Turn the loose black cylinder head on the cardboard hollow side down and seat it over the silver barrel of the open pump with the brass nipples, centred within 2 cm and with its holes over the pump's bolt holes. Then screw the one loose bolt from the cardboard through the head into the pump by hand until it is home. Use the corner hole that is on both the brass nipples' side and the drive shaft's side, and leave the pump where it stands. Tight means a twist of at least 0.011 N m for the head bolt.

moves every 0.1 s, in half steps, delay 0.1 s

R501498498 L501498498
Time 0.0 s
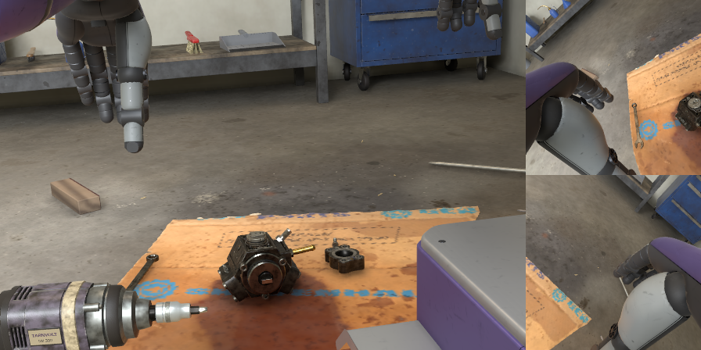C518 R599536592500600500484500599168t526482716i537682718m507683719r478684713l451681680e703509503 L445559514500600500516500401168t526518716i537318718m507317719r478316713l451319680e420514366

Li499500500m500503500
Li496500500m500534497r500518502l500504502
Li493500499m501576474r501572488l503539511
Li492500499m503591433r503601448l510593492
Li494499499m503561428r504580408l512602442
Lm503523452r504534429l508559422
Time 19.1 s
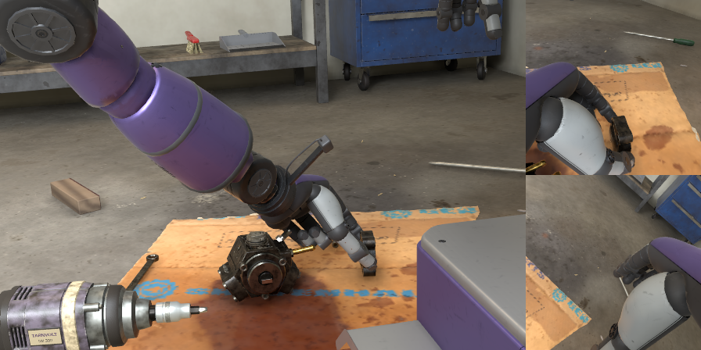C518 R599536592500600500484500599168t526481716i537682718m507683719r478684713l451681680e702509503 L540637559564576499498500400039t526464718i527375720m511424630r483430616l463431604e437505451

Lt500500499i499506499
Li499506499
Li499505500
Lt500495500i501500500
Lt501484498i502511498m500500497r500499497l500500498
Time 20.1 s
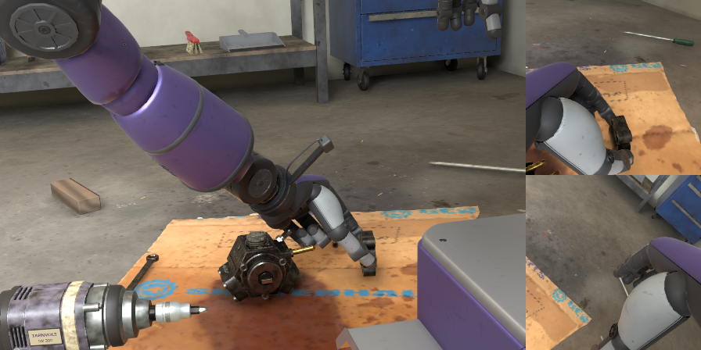C518 R599536592500600500484500599168t526481716i537682718m507683719r478684713l451681680e702509503 L540637559564576499498500400032t526461718i526381719m512425620r483430607l463430597e438505452

Lm500500495r500499495l500499496
Lm500500495r499499495l500499496
Lm500500495r499499495l500499496
L503500499m500499496r499499496l500499496
L503502499m500498497r500498497l500499497
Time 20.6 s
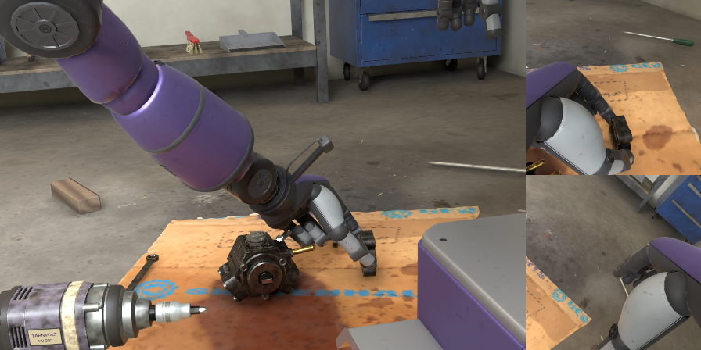C518 R599536592500600500484500599168t526481716i537682718m507683719r478684713l451681680e702509503 L540637559564576499498500400033t526461718i527381719m512424612r483428600l462428590e438505452

hold
Lm500498498r499497499l500499499
hold
hold
L500486500
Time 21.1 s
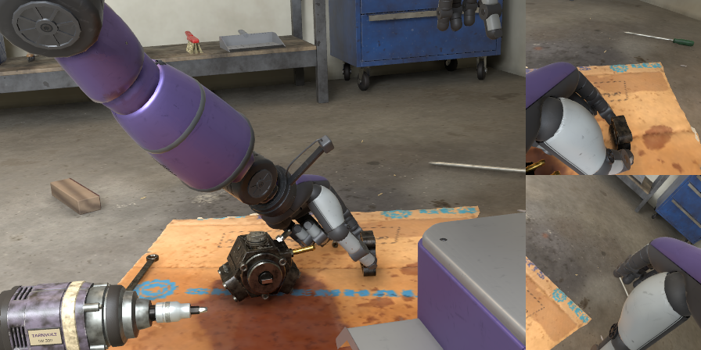C518 R599536592500600500484500599168t526481716i537682718m507683719r478684713l451681680e702509503 L540637558564576499498500400034t526461718i526381719m512421610r482426598l461427589e438505453

L501468498
L498450499504504506500
L494428494511510510500
L488428498516514514500
L486462485517520518500
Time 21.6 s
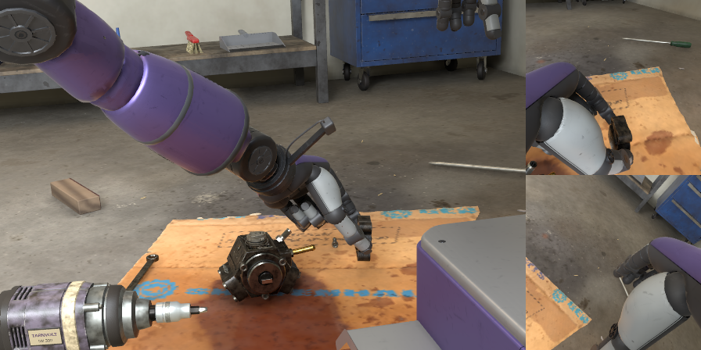C518 R598535593500600500485500599168t526481716i537682718m507683719r478684713l451681680e702508503 L537626559556583500492506400034t526461718i526381719m512421609r482426598l461427589e429503444

L489476482519522519500
L487468487520520517500
L487468487519520519500
L488476485518520521500
L487476487519520519500
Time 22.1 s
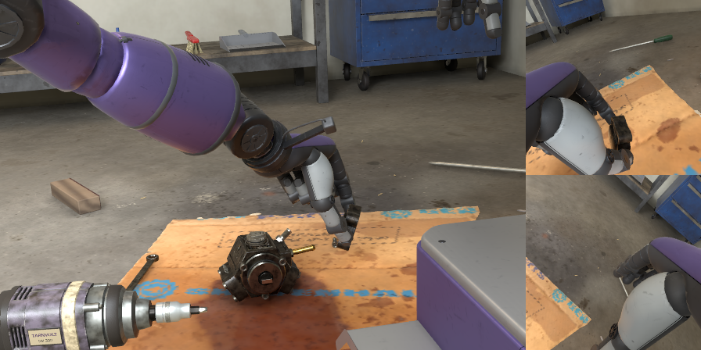C518 R599536592500600500484500599168t526481716i537682718m507683719r478684713l451681680e702509503 L531621556537592508471520406034t526461718i526381719m512421609r482426598l461427589e423502438

L487474487517520518500
L483474488516520520500
L484474486516520520500
L484476486518520521500
L484476486518520521500
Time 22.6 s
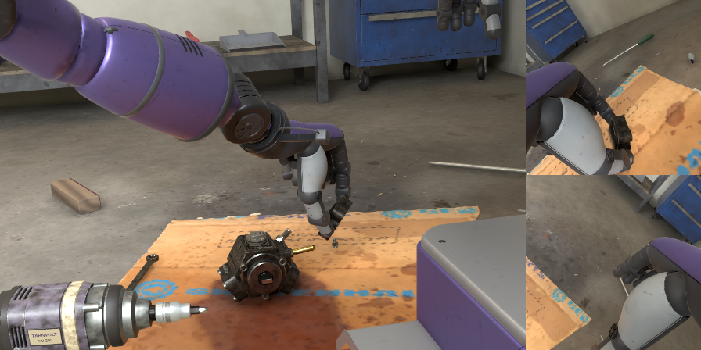C518 R599536592500600500484500599168t526481716i537682718m507683719r478684713l451681680e702509503 L524614553518596522447528420034t526461718i526381719m512421609r482426598l461427589e417498433

L485478487516520520500
L481480487516518520500
L478484484516518520500
L472488482516520520500
L466494482516520520500
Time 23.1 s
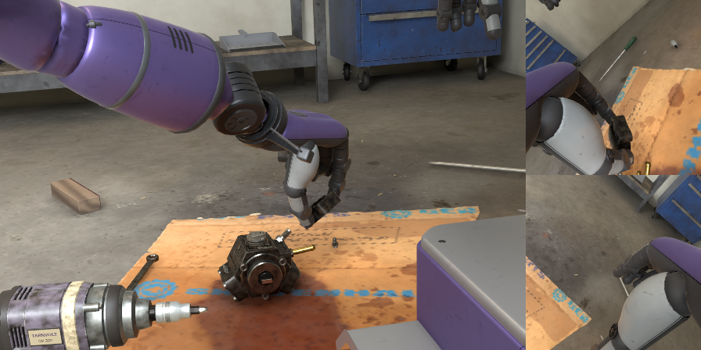C518 R599536592500600500484500599168t526481716i537682718m507683719r478684713l451681680e702509503 L517610551503593538428528437034t527461718i526381719m512421609r482426598l461427589e412495429

L463500479516518520500e488488492
L461502479518518523500
L460500480518518523500
L460500480518518523500
L461502479518518523500
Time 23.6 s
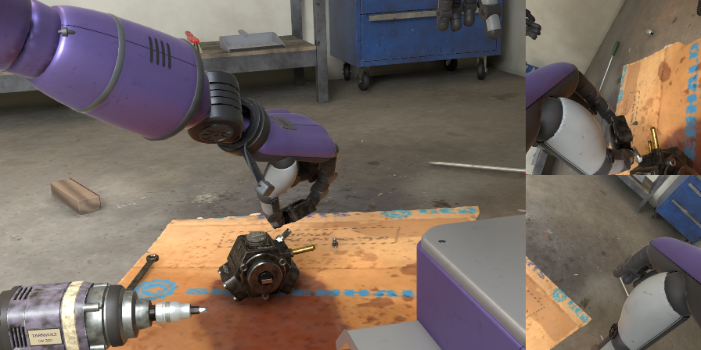C518 R599536592500600500484500599168t526481716i537682718m507683719r478684713l451681680e702508503 L505610546491583555413520456034t527461718i527381719m512421609r482426598l461427589e407493421

L460500480518518523500
L458500482518518523500
L458502482518518523500
L458504480518518523500
L464508482517516518500
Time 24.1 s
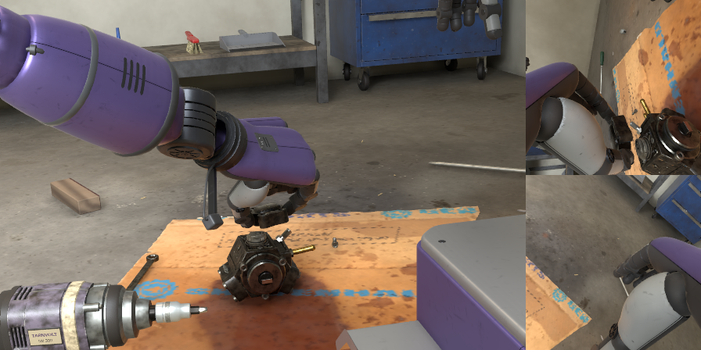C518 R599536592500600500484500599168t526481716i537682718m507683719r478684713l451681680e702509503 L493610543486569571403506475034t527461718i527381719m512421609r482426598l461427589e404493409

L471514486514512515500
L482520492507506511500
L492516497503500505500
L499506497t500468492i504530491r500499499
hold
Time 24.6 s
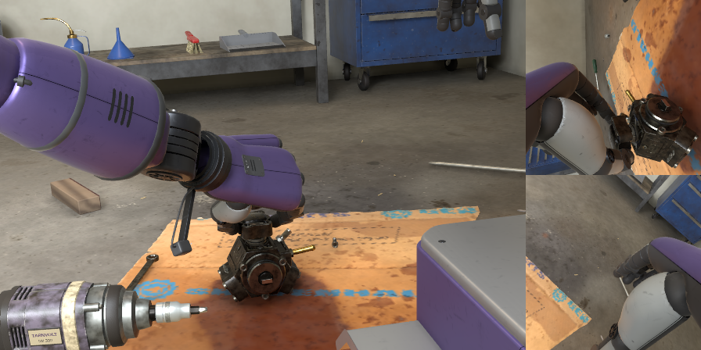C518 R598536592500600500484500599168t526481716i537682718m507683719r478684713l451681680e702509503 L489615541485565575402501480034t527461718i526381719m512421609r482425598l461427589e405498402

hold
L500496500
hold
L500496500
L500496500
